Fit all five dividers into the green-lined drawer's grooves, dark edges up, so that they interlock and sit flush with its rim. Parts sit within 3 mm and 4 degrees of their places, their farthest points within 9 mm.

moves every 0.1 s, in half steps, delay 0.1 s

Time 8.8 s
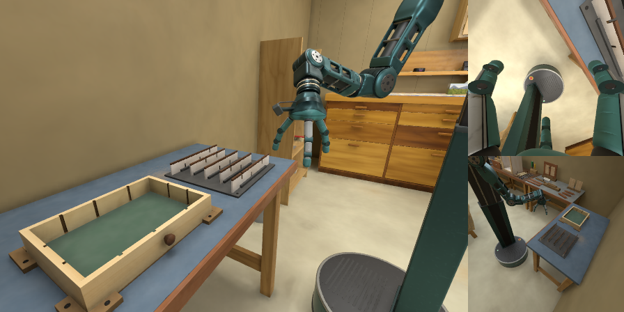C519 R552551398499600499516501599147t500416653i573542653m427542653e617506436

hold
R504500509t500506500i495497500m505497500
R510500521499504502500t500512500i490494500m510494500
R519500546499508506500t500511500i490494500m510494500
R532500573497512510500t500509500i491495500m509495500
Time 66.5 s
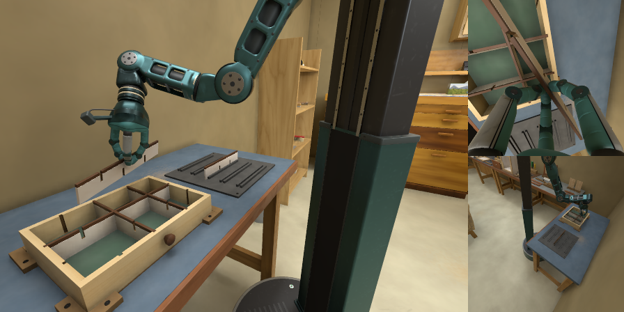C519 R435554384481598506476489596001t500494650i511507652m494503651e508507391

R557524406490528484500
R553528410491526486500
R546528425492522489500
R537526441495516493500
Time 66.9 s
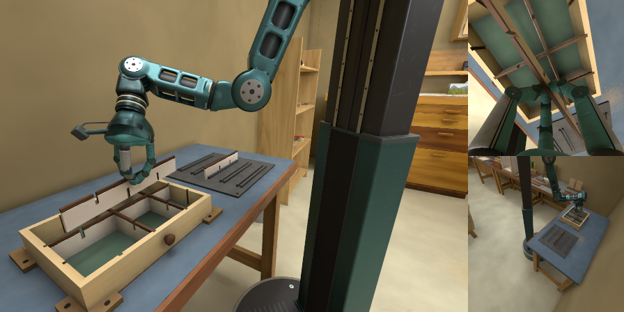C519 R447560365492600502494498600001t500494650i511507652m494503651e516510385

R525520461496510495500
R515514476497506496500
R507506490
hold
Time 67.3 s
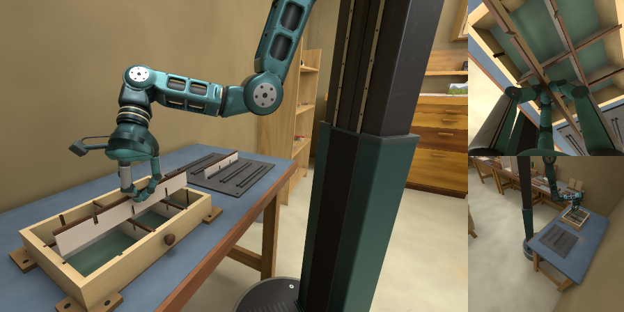C519 R452563357496600500501500600001t500494650i511507652m494503651e519511384

hold
R500504500
R500508500
R500512500
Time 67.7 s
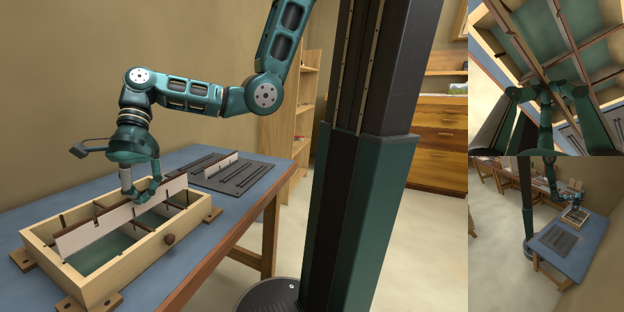C519 R452564357496600500501500600001t500494650i511507652m494503651e519511384

R500514500
R500514500
R500514500
R500512500
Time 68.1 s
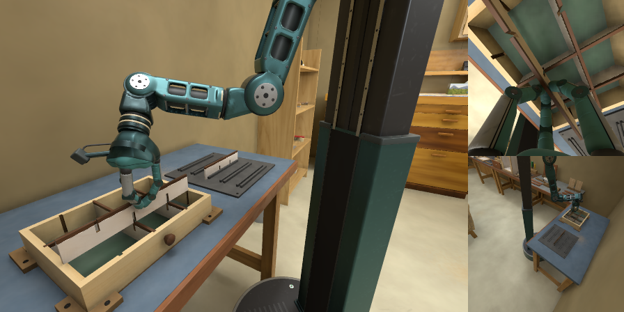C519 R452567357496600500501500600000t500494650i511507652m494503651e519511384

R500510500
hold
hold
hold
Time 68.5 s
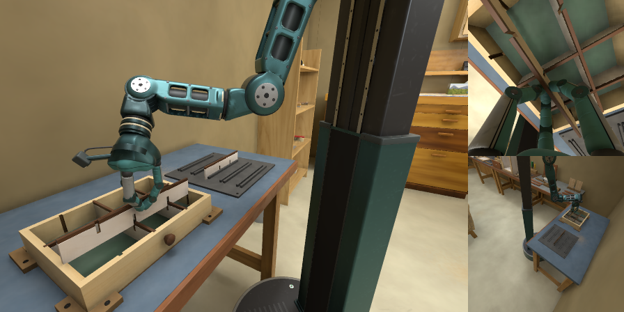C519 R452568357496600500501500600000t500494650i511507652m494503651e520511384

Rt500516489i471483478m524486479
R497500501t500496498i491495492m503498493
Rt500475502i516509500m478513501
R498496499t500469503i525515500m470517502
R500488500t500470503i528516501m467519503
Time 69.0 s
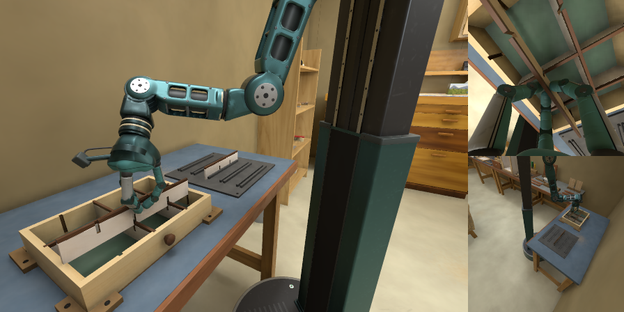C519 R451568357496600500501500600035t500473652i523513652m479512652e519511384

R502480501i516509500m482510500
R499472502501500503500i505503500m494504500
R496468503
R488470505504500502500
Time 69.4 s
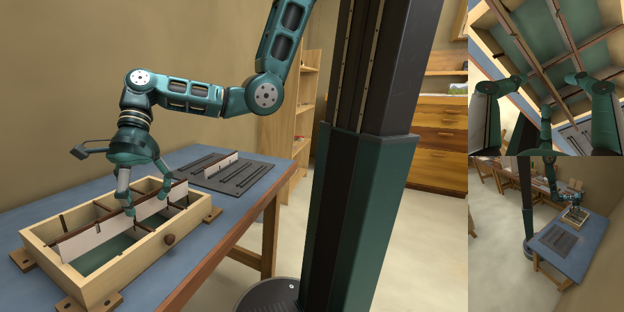C519 R451563357495600500501500600070t500457653i538522652m462522652e520511384

R482474509505500503500
R479484510505500503500
R479492510504500505500
R483500507504500505500m501500500
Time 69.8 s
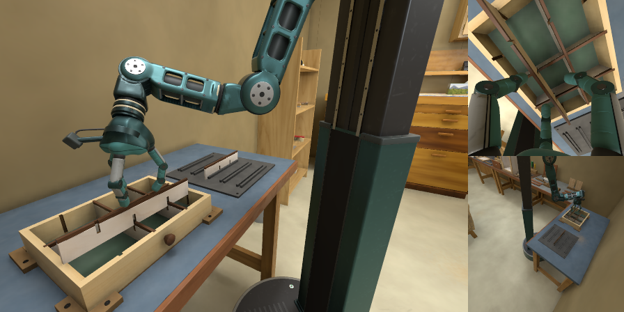C519 R447559359492600504501496600070t500457653i538522652m462522653e517510384

R488506505
R495510502
R499512502
R500516500
